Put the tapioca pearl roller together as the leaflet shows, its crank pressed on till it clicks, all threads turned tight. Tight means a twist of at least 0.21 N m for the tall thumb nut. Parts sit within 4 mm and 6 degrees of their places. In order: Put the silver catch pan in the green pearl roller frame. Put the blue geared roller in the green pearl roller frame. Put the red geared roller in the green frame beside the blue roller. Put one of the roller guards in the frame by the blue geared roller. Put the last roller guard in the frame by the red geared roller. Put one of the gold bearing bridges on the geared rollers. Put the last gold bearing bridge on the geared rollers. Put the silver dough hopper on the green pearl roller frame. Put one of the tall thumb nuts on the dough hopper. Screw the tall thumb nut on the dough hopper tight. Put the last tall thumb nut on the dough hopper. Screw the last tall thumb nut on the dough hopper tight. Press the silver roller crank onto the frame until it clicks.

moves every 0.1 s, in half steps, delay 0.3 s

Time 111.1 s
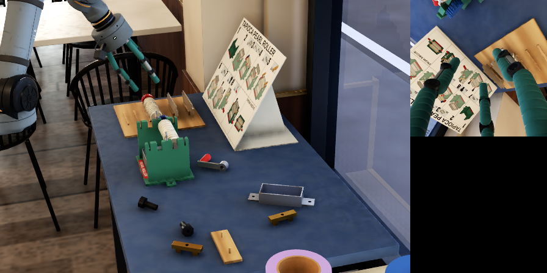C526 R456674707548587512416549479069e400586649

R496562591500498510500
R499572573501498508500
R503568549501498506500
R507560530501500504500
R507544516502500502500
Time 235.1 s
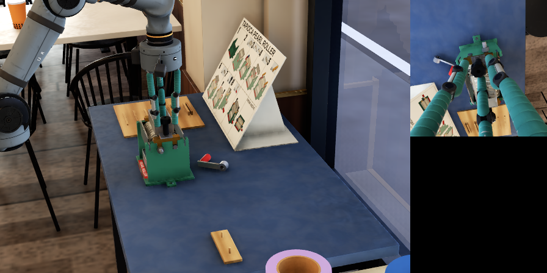C526 R472676640500600499428499430036e423589612

hold
hold
hold
hold
hold
hold
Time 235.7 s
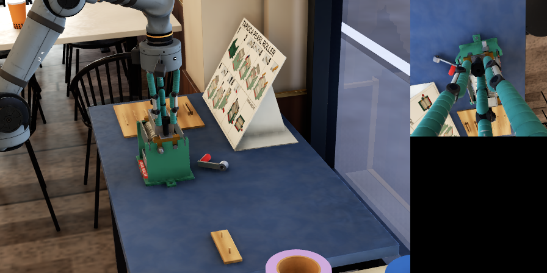C526 R472676641500600500428500430027e423589612

hold
hold
R500500498500544500500
R500500498500588500500
R500500498500602500500
R500500498498604500500
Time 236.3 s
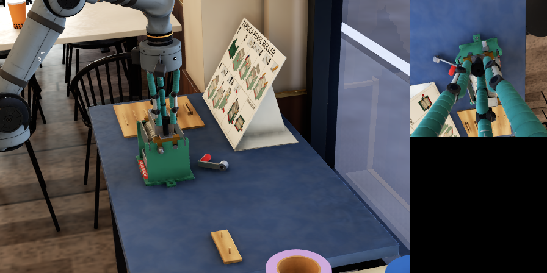C526 R472676641500600500425500434027e423589612

R500500498498602500500e500502498
R500500498500602498500
R500500498500602498500
R500500498498602500500
R500500498500604500500
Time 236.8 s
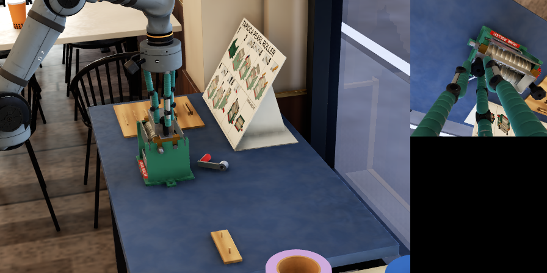C526 R472676641499600500403500525027e423588613

R500500498500602500500
R500500498498604500500
R500500498498602500500
R500500498500602500500
R500500498500604500500
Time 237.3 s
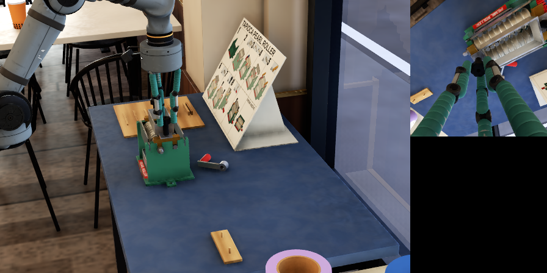C526 R472676641499600500467500594026e423588613

R500500498498602500500
R500500498498602500500
R500500498500602500500
R500500498498602500500
R500500498498602500500
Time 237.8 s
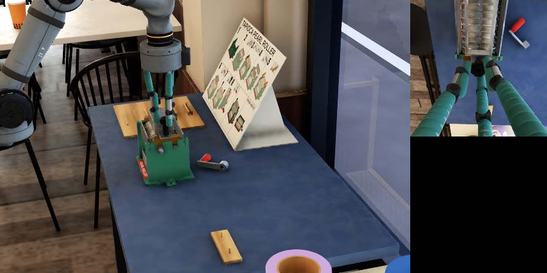C526 R472676641500600500560500580026e423587615

R500500498498600500500
R500500498498602500500
R500500498498602500500
R500500498498604500500e499500504
R500500498498602500500
